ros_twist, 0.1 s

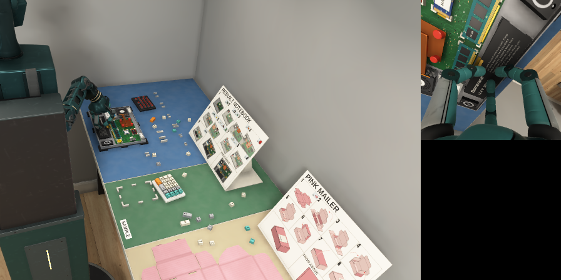R 534 -302 31, 1 -2 -100, 1 100 -2, 21, tips 0 -20 149, 15 9 148, -16 9 148. Base. Camera -958 -41 1139, 68 -40 -61, -41 -90 14

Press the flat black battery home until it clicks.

twist: {linear: {x: 0.000, y: 0.000, z: 0.000}, angular: {x: 0.00, y: 0.00, z: 0.00}}
gripper: {position: 0.061}
thumb: {thumb_x: 0.000, thumb_y: -0.017, thumb_z: -0.001}
index: {index_x: 0.024, index_y: 0.012, index_z: 0.004}
middle: {middle_x: -0.020, middle_y: 0.013, middle_z: 0.005}
cmd_vel: {linear: {x: 0.000, y: 0.000}, angular: {z: 0.00}}
